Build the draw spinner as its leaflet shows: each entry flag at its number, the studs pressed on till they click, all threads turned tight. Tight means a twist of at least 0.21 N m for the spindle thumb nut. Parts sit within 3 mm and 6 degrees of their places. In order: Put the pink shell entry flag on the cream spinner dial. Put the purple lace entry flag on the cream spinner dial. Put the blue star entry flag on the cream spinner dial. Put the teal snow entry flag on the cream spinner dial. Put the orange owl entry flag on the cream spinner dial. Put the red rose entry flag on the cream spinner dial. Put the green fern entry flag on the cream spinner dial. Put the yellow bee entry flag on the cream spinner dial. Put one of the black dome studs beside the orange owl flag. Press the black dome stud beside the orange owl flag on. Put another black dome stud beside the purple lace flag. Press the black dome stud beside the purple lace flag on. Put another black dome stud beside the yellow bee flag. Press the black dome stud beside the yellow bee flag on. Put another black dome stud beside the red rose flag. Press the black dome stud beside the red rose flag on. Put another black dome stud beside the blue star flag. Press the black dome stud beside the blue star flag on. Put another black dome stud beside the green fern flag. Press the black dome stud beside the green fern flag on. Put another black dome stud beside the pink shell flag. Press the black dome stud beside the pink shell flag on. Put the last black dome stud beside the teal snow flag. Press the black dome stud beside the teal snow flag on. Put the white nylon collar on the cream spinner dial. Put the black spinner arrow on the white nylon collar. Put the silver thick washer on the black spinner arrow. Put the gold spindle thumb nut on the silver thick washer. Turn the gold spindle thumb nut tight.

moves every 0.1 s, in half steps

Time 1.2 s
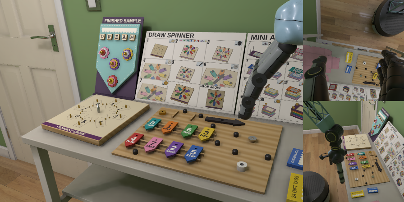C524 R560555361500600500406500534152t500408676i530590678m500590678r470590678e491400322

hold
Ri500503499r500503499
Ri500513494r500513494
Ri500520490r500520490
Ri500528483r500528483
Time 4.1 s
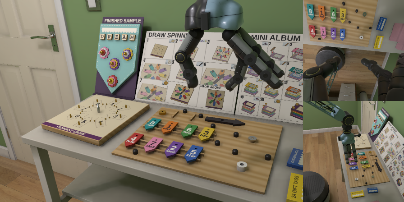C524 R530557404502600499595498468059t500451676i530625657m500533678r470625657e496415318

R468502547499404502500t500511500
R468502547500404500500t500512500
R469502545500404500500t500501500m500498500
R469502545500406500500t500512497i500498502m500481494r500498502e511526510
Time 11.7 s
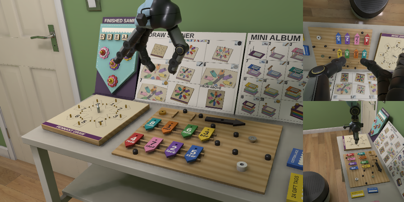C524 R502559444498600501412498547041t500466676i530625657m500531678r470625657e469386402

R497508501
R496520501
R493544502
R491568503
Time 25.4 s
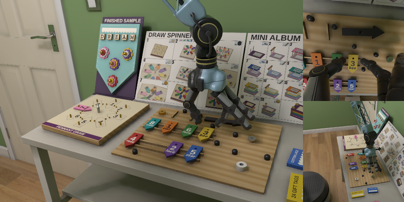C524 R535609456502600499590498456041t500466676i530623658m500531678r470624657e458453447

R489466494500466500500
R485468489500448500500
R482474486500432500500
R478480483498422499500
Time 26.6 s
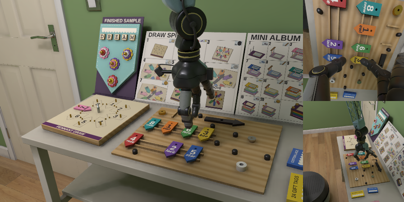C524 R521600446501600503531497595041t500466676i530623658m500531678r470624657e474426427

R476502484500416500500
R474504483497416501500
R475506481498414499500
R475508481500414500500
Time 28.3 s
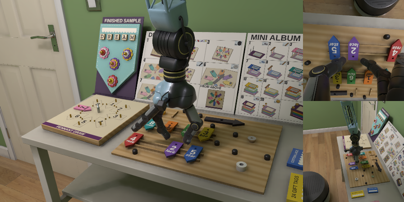C524 R509611438497600501411497546041t500466676i530623658m500531678r470624657e487431412

R498522499
R500524500t500502500i500502498m500498500e498522512
R501520498t500503499i500501499m500496499r500499501e499520510
R503512499t500505499i500498502m500494499r500494505e501514504
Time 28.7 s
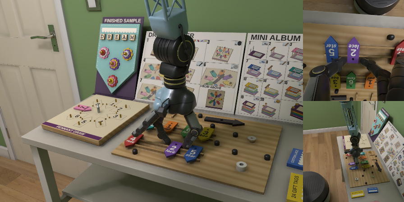C524 R509616438497600501411497546037t500468676i530622659m500528678r470624658e487435413

R503506497t500501500i500502498m500499500r500501500e503508499
Ri500503497e500502500
Rt500499501
Rt500500501m500499501
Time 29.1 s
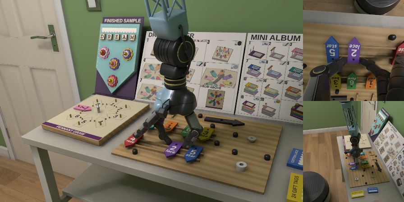C524 R509616437498600501411497546035t500470676i530622660m500528678r470624657e486435414

Rm500499500
Rt500503499i500501499m500494498r500497503
Rt500504499i500498502m500493498r500493506
Ri500496503
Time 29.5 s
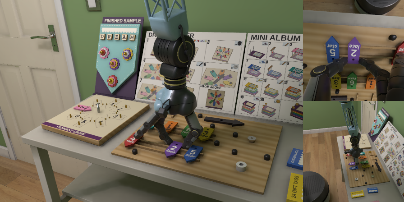C524 R509616437498600501411498546031t500471675i530619662m500525677r470620661e486435414

Ri500496503m500496499r500492506
Ri500496503r500492506
Ri500494504r500492506
Ri500494504r500493504
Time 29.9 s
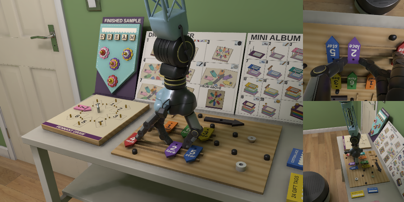C524 R509616437498600501411497546030t500471675i530613666m500525677r470611668e486435414

hold
Rt500505499i500494504m500494499r500497502
R500500500i500493504m500493498r500494504
R500498500i500492505r500492505
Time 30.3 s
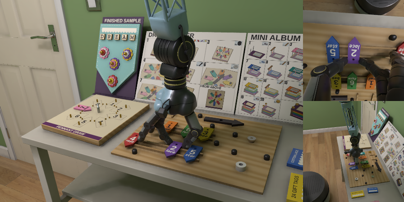C524 R509616437498600501411497546030t500472675i530607670m500525678r470606671e486435414

R500496500t500505499i500493504m500492498
R498490499i500493504r500496502
R497480501500502500500r500497501
R496466507500504500500
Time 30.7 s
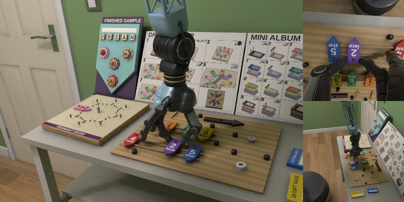C524 R509613438498600501412497547030t500472675i530599675m500525678r470598675e486433413

R486448523500508500500i500498501r500497501
R472440541500514500500r500497501
R456448572500524500500
R440464594500532500500
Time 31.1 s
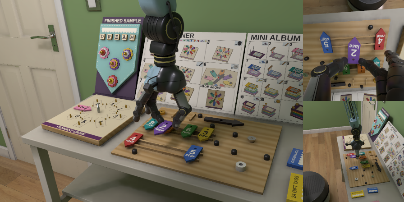C524 R502602449498600502419497559030t500472675i530598675m500525678r470595676e479423419

R435482605500536500500
R434494607499536502500
R435500605499536502500
R433500604500536500500
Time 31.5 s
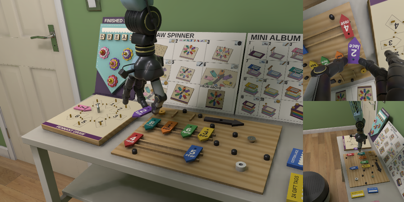C524 R489600469498600502436497577030t500472675i530598675m500525678r470595676e463422436

R432500606500536500500
R432500606500536500500
R435506605500536500500
R438514600500534500500
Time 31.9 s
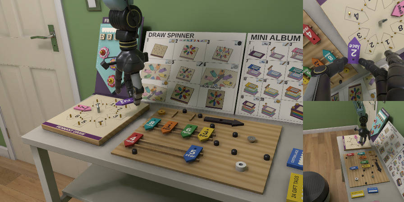C524 R475601492499600502460498591030t500472675i530598675m500525678r470595676e444426452

R448528584500528500500
R461536561503520499500
R481538532503512499500e471544524
R492528512
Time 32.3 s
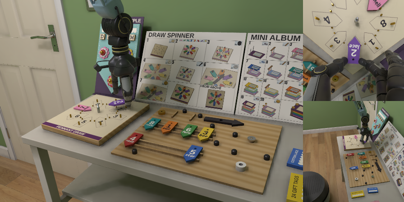C524 R466608505499600502476498597030t500472675i530598675m500525678r470595676e432436460

R499514502
R500504500
hold
hold
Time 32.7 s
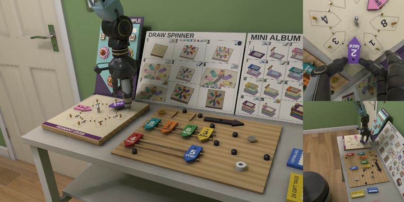C524 R466610506499600503475497597030t500472675i530598675m500525678r470595676e432438461

hold
hold
hold
R500500500501500496500
R497500501502498494500
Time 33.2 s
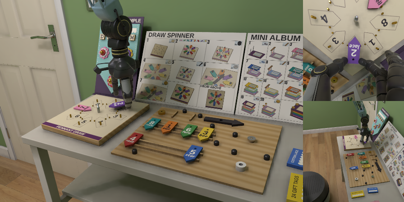C524 R466610506501600503475497597030t500472675i530598675m500525678r470595676e432438461

R496504501501498492500
R497508501501498492500
R498510499
R500508500
